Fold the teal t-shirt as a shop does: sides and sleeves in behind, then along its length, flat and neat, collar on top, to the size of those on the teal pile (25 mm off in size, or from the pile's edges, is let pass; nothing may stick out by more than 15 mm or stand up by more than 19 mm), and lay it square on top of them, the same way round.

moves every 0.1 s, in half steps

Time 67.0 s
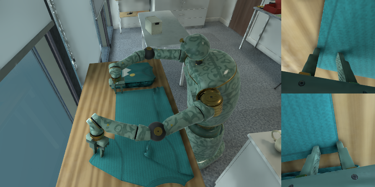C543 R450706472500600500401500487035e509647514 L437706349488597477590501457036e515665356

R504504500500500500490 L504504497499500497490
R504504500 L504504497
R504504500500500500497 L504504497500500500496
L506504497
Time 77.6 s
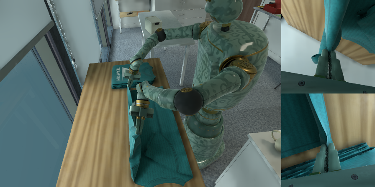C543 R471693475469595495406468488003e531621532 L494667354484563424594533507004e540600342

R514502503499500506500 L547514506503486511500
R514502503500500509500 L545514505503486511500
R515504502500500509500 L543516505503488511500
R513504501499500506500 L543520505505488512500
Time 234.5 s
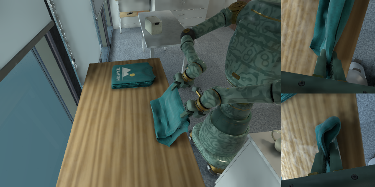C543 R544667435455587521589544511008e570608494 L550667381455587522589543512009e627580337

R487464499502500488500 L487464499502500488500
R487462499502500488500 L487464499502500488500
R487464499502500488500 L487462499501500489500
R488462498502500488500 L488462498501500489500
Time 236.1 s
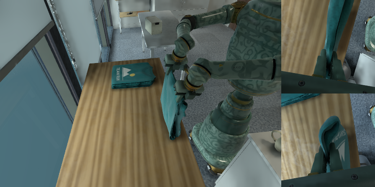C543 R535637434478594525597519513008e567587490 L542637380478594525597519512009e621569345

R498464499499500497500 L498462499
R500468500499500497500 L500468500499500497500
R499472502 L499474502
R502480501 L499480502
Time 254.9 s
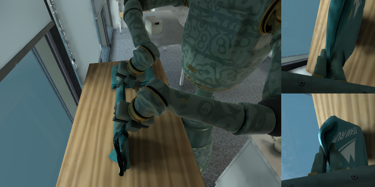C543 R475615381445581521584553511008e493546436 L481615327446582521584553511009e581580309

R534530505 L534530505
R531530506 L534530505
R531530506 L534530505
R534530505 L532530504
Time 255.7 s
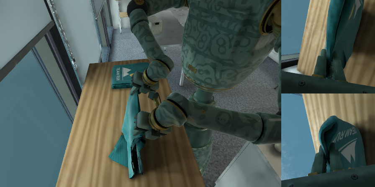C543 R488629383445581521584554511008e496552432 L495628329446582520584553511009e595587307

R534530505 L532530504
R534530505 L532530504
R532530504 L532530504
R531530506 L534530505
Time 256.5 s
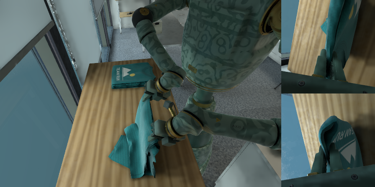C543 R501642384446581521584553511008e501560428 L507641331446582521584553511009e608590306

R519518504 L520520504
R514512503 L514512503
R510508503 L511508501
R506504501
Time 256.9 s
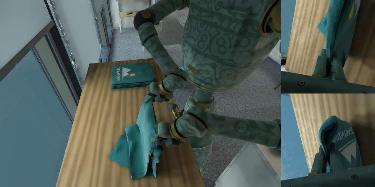C543 R504644385445581521584554511008e503562426 L510643331446582520584553511009e611590306

L502500501
hold
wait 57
Re495502502 Le502504497
R499498502 L500498500
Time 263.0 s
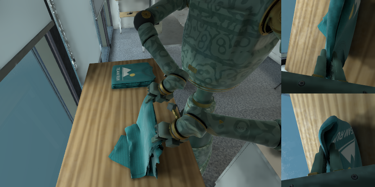C543 R504644385446581521584553511008e503562426 L510643331446582520584553511009e611591306

Re492502502 Le501512494
R500496500e491504500 L500496500499502502500e500514491
Re490508501 L502498501e501520489
R500496500500500500500e491504500 Le501518489
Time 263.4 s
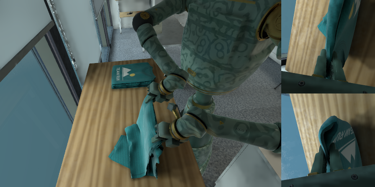C543 R504644385446581521584553511008e501564427 L510643331446582521584553510009e611594304

R499498502e491504500 Le499522490
Re491506500 Le498524487
Re491508500 L500498500e498526487
Re491508500 Le498524487
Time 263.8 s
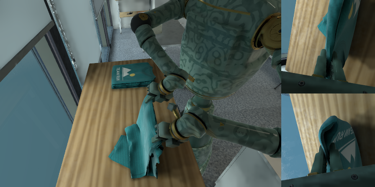C543 R504644385446582521584553511008e499565427 L510643331446582521584553510009e611599302

Re494506499 Le495524488
Re494508499 Le495524488
Re494508499 Le495524488
Re494508499 Le495526488
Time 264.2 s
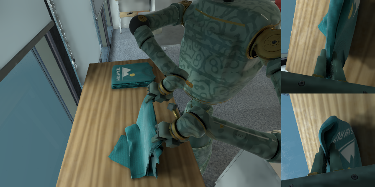C543 R504644385446582520584553511008e498567427 L510643331446582521584553510009e610604300

R499500502e496508500 Le494526490
Re496508500 L500500500e494524490
Re497506501 Le494520490
Re498506499 Le495518493
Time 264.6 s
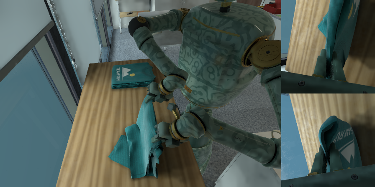C543 R504644385446582520584553511008e497568427 L510643331446582521584553510009e609609297

R499500502502500501500e498504499 Le496514495
Re498504499 L499500502e496510495
R502502501 Le497508496
hold
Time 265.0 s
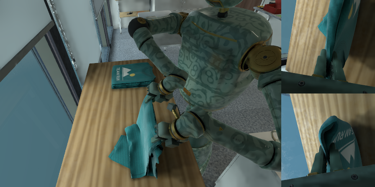C543 R504644385446581521584553511008e496569427 L510643331446582521584553510009e608611296

hold
hold
hold
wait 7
R497498501 L497500501 B499500501
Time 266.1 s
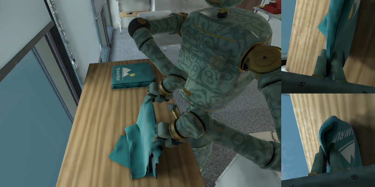C543 R504644385446581521584553511008e496569427 L510644331446582521584553510009e608611296

R494498503 L493500501 B498500503
R489500503500502500500 L487498502 B496500504
R486500504 L483498502499502502500 B494500505
R485500503500502500500 L478498502 B492501507
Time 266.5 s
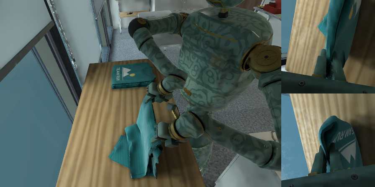C543 R503644385446582521584553511008e497570428 L510644331446582521584553511009e608612298

R482498504499504502500 L474498502500504500500 B491501508
R477498503 L471498502 B490500509
R472498505500504500500 L466498504501504503500 B489500510
R471500507500506500500 L460498505499504502500 B488501512
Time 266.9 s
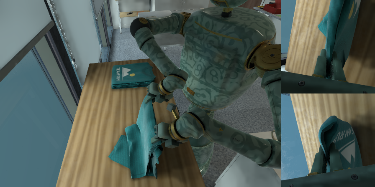C543 R504644384446581521584553511008e498570429 L510644331446582521584553511009e608614301

R469498506500506500500 L459498504499504502500 B487501513
R468498505500504500500 L458498502499504502500 B486500513
R465500506500504500500 L454500504500506500500 B485500514
R463500509499506502500 L450498507500506500500 B484501515
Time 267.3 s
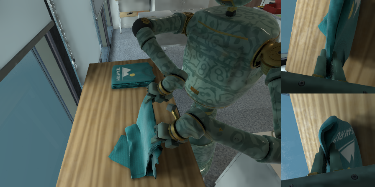C543 R503644384446582521584553511008e501571431 L510644331446582521584553511009e609615306

R461498508499506502500 L450498507499506502500 B484501515
R462498506500506500500 L452498503499506502500 B483501516
R462500506502506501500 L450498504499506502500 B483501516
R459500507502508501500e487510516 L446498507499506502500 B483500516
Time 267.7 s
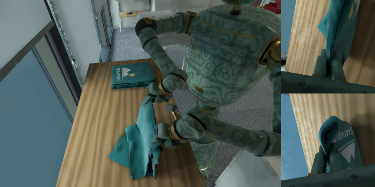C543 R504644384446582521584553511008e505572433 L510644331446582521584553510009e610615313

R459498507500506500500e485510519 L449498506499506502500 B483500516
R459498507500506500500e485508519 L449498506500504500500 B483501516
R462496506499506502500e488510514 L450496504499504502500 B483501515
R465500506499506502500e488510514 L452502503499506502500 B484501515
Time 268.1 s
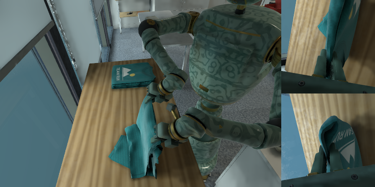C543 R504645385446581521584553511008e508575435 L510644331446582521584553511009e610615321

R462498506499506502500 L452496503499506502500 B484500515
R466500508500506500500 L455498507500504500500 B485500514
R468500508500506500500 L458498506499504502500 B486500513
R470498504500504500500 L461498504499504502500 B487501512
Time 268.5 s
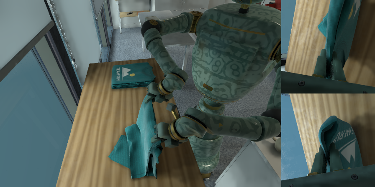C543 R504644385446582521584553511008e511576437 L510644331446582521584553511009e610612329

R471498502500504500500 L465498501499504502500 B488501511
R475498504500504500500 L467498502499504502500 B489501510
R479500504 L471498502 B491500509
R482500504499502502500 L476498503500502500500 B492500508
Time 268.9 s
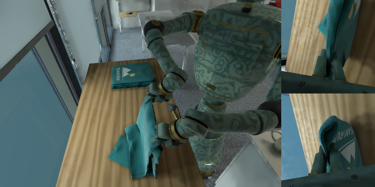C543 R504644385446582521584553511008e514577439 L510644331446581521584553511009e610610336

R485500503499502502500 L480498503500502500500 B493500507
R489498503 L486498501 B495501505
R494498503502502501500 L490498501 B496500503
R495498502
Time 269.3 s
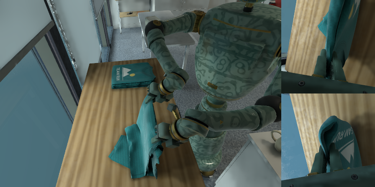C543 R504644385446581521584553511008e515577439 L510644331446582521584553511009e609608340

L497498501
hold
hold
hold
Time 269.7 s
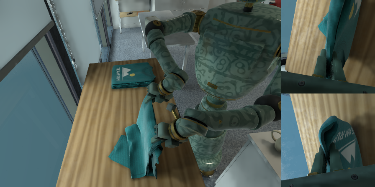C543 R504644385446581521584553511008e515577439 L510644331446582520584553511009e609608340

hold
hold
hold
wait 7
R503502502 L503500502
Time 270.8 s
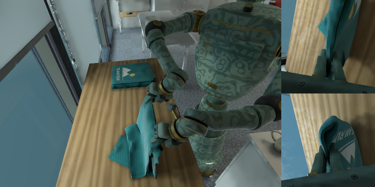C543 R504644385446581521584553511008e515577439 L510644331446582520584553511009e609608340

R506504501 L506504501
R511508501 L511510501
R515512502 L515512502
R520518504 L520516502
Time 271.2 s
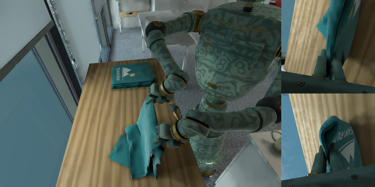C543 R505646385446581521584553511008e516578438 L512646331446582520584553511009e611610339

R523520504 L523520504
R526524503 L526526503
R528526504 L528526504
R529526505 L528526504
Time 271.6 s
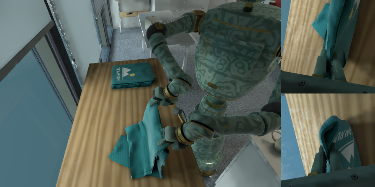C543 R511652385445581521584553511008e517580436 L517651332446582520584553511009e617615337

R529526505 L528526504500502500500
R528526504 L529526502
R528528504 L528528504
R528528504 L528528504
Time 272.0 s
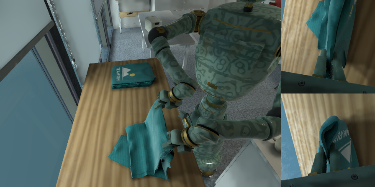C543 R516657386446581521584553511008e519583434 L523657332446582521584553511009e623619336

R528528504498500499500 L528528504
R527526506 L528528504
R528528507 L528526504
R528526504 L528526504
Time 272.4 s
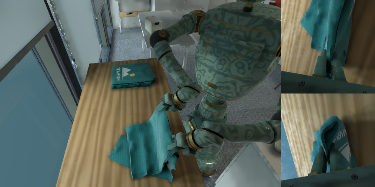C543 R521663387446582521584553511008e521586432 L528662333446582521584553511009e629623335

R528526504 L528528504
R528528504 L528528504
R528528504 L528528504
R527528506 L526528503
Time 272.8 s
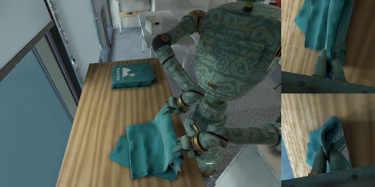C543 R528670387446581521584553511008e524590429 L534669334446582521584553511009e635627335

R527528506 L525528505
R525528505 L527528506499500502500
R525528505 L528528504
R528528504 L528528504
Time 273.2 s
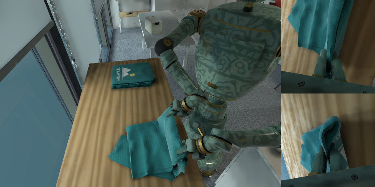C543 R532675388446582521584553511008e527594427 L539675335446581520584553511009e641630336

R528528504 L526528503
R528530504 L525528505501500503500
R527528506499500502500 L525528505
R527528506 L528528504
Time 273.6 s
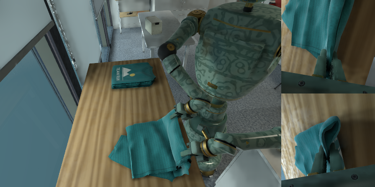C543 R539682389445581521584554511008e531599425 L545682335445581521583554511009e647633336

R526528503 L528528504
R527528506 L528528504
R528528504e522532494 L526528503
R528528504501500503500e521540500 L527528506499500502500
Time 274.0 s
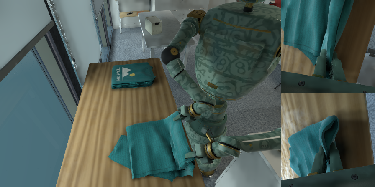C543 R544689390445581521584554511008e535604424 L550688336445581521583554511009e652635338

R528526504e519544504 L527528506
R527526506e519538504 L528528504
R526528503e519540506 L526526503
R528528504499500502500e521540507 L528526504501500503500
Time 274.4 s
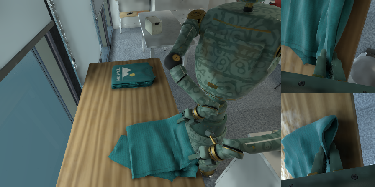C543 R550695390444580521583555511008e539613424 L556694337444580520583555511009e657637339

R528526504e523536504 L528528504
R528524504499498502500e522534505 L526524503498500503500
R523522504498498503500e522536510 L523522504
R519520504 L520518504501500503500
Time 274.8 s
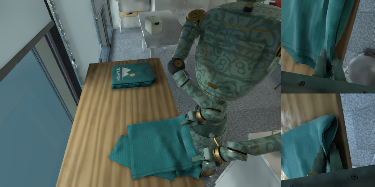C543 R555700391443579520582556511008e544621426 L561699337443580520582556511009e662638341

R517516503499500502500 L517516503501500503500
R512510502 L512512502
R508506502e508516507 L508508502499500502500
R503504502e503514506
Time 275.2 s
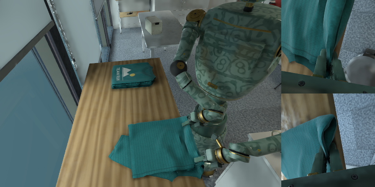C543 R558703391442579520581557511008e547624426 L564702338442579520581558511009e664639342

hold
hold
hold
hold
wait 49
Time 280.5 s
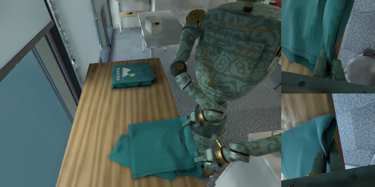C543 R558703391442579520581557511008e547625427 L564702338441579520581558511009e665639342

R503502502500500500508 L504502500500500500510
R506504501500500500515 L506506501500500500514
R509506500 L509506500
R509506500500500500507 L508506502500500500507
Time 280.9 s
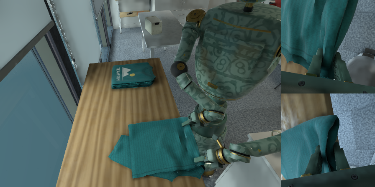C543 R559704392442579520581557511023e548625427 L565703338442579520581558510023e665639342

R508504502 L508504502501500498500
R508504502499500497507 L508504502500500496507
R511502501500500496500 L509502500500500496500
R511502501501500494506 L511500501500500496506
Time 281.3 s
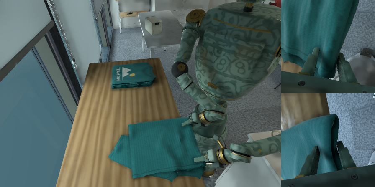C543 R561705392443580520582556511037e549626427 L567704338443580520582556511037e666639342

R512498502501500494500 L512496502500500496500
R511494504500500496505 L512494502501500494505
R514490503501500494500 L514490503501500494500
R517488503502500492503 L517488503500500491503
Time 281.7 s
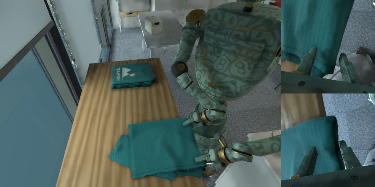C543 R564704392447582521585552511048e548626427 L570703338447582521584552511048e668638341

R515482502500500491500 L517484503500500491500
R512478502500500491500 L513478501501500489500
R507470504501500489500 L508468502502500488500
R503460502503500486500 L502460501503500486500
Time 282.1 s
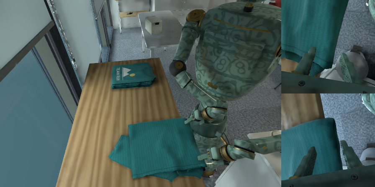C543 R566700393453585521588546512051e545623427 L572699339453586521588546512051e668635338

R497448501504500481500 L497450501503500483500
R491440500503502479500 L491440500503500479500
R484432500505502475500 L485430498503500474500
R482432499505500475500 L480430498503502474500
